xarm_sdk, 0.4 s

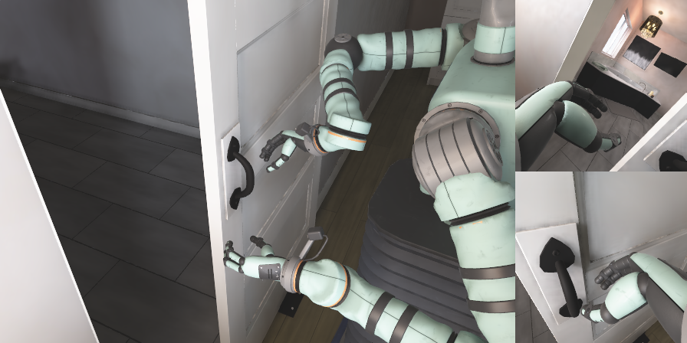R 402 150 976, 52 48 -71, 68 -73 0, 35, tips 13 15 104, 18 63 105, 4 63 105. L 357 329 902, 79 -57 -21, -59 -81 0, 36, tips 13 -15 104, 18 -63 105, 3 -63 105. Camera 28 827 1515, 41 -69 -59, -86 -51 0
right.set_servo_cartesian([401.8, 149.6, 976.1, 180.0, -44.9, 42.9])
right.set_gripper_position(371)
right.move_thumb(12.7, 15.5, 104.3)
right.move_index(17.6, 63.2, 105.4)
right.move_middle(3.5, 63.3, 104.8)
left.set_servo_cartesian([357.3, 329.4, 902.0, -179.9, -78.0, -36.0])
left.set_gripper_position(377)
left.move_thumb(12.6, -15.1, 104.3)
left.move_index(18.2, -63.4, 104.8)
left.move_middle(3.4, -63.4, 105.3)

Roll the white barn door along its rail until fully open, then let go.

right.set_servo_cartesian([411.4, 162.5, 962.1, 180.0, -44.9, 42.9])
right.set_gripper_position(266)
right.move_thumb(12.7, 18.7, 104.3)
right.move_index(17.6, 59.5, 105.4)
right.move_middle(3.5, 59.3, 104.9)
left.set_servo_cartesian([357.2, 329.4, 902.0, -179.5, -78.0, -36.5])
left.set_gripper_position(375)
left.move_thumb(12.6, -15.2, 104.3)
left.move_index(18.1, -63.3, 104.8)
left.move_middle(3.4, -63.8, 104.7)
